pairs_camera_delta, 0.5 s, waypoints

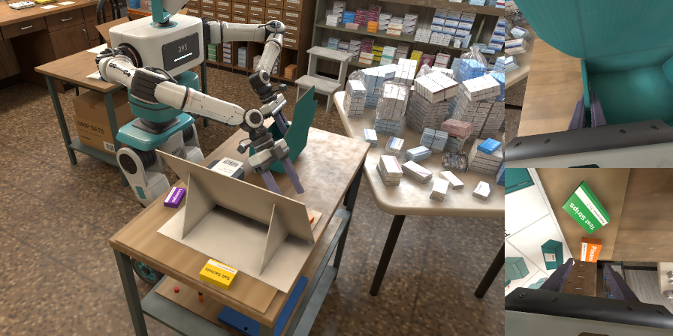R 118 86 1136, 47 87 11, 65 -43 63, 76. L 150 -123 1511, 48 83 27, -47 50 -73, 9. Base. Camera 811, 3 -81 -58

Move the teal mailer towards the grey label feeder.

R: position x=+1 y=-1 z=+2 rotation rx=-0.1 ry=+0.0 rz=+0.2 | L: position x=+1 y=-1 z=+1 rotation rx=-0.3 ry=+0.0 rz=+0.1 grip=-3 | base forward=+0 left=+0 turn_left=+0.2
